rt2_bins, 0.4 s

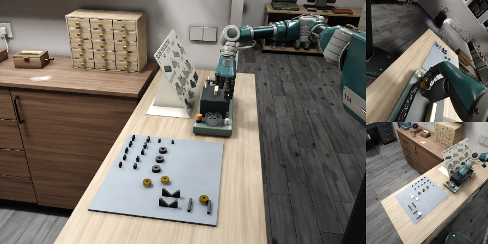R 345 -407 142, 2 0 -100, 25 97 1, 18, tips 15 30 124, 23 62 125, 6 63 125, -10 43 56, -22 42 51. Base. Camera 673 781 695, -11 -87 -49, -99 12 2

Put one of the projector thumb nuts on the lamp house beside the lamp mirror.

0 128 128 123 128 128 128 247 128 130 128 128 127 128 128 127 127 128 128 128 128 128 128 128 128 128
